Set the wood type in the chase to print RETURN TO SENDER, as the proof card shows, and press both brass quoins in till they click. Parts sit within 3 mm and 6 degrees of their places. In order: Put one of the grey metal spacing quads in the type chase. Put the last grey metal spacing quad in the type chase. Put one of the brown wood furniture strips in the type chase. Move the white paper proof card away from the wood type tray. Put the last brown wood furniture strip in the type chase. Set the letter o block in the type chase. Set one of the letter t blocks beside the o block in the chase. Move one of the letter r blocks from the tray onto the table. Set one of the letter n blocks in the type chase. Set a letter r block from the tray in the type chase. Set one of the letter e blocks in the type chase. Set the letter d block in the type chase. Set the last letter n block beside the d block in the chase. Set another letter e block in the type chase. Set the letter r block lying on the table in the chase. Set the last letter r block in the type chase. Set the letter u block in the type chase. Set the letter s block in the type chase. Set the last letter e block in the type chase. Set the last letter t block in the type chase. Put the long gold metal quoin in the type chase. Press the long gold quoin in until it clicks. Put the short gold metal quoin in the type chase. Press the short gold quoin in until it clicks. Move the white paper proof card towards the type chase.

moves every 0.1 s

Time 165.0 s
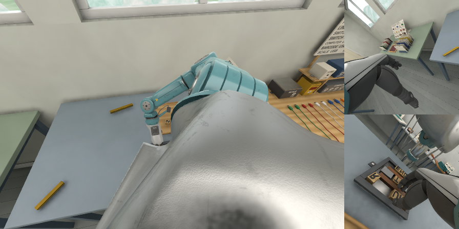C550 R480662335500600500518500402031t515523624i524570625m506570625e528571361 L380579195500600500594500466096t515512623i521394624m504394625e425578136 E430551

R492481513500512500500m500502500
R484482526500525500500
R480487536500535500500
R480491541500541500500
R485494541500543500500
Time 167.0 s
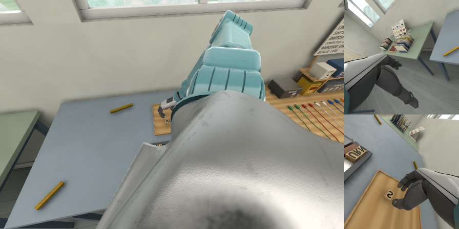C551 R490657379500600500400500509035t515522624i524572625m506572625e539544364 L380579195500600500594500466096t515512623i521394624m504394625e425578136 E430551

hold
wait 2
R499499500
hold
hold
R500502499
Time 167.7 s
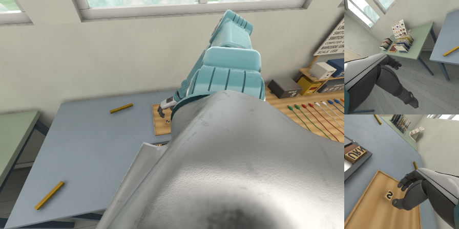C550 R490657379500600500400500509035t515522624i524572625m506572625e539544364 L380579195500600500594500466096t515512623i521394624m504394625e425578136 E430551

R499512496
R499522493
R499523494
R500518498t500503500i500498500m500497500
R500510499t500505500i500496500m500495500
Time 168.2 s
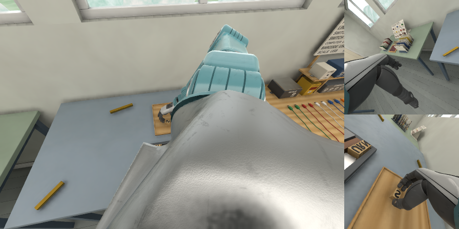C551 R490666377500600500400500509033t515523624i524571625m506571625e539552363 L380579195500600500594500466096t515512623i521394624m504394625e425578136 E430551

Rt500505500i500496500m500495500
Rt500505500i500496500m500495500
Rt500504500i500496500m500495500
Rt500499500i500495500m500500499
Rt500503499i500499500m500499499
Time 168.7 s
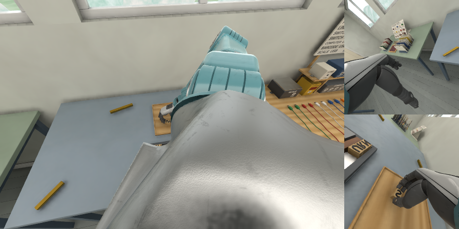C550 R490666377500600500400500509025t515526625i524566626m506566626e539553363 L380579195500600500594500466096t515512623i521394624m504394625e425578136 E430551

Rt501509498i499498499m500497499
Rt501514497i499497499m500494499
Rt501514497i499495499m500493498
R500498500i499494499
R499494500i499493498m500492497
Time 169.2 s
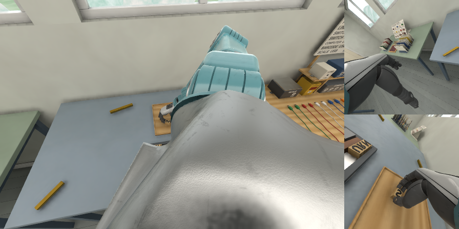C551 R490666376500600500400500509023t515528624i524567626m507566625e539553363 L380579195500600500594500466096t515512623i521394624m504394625e425578136 E430551

R499488500
R500482500
R502479492500493500500
R504480477500481500500
R507484463500470500500
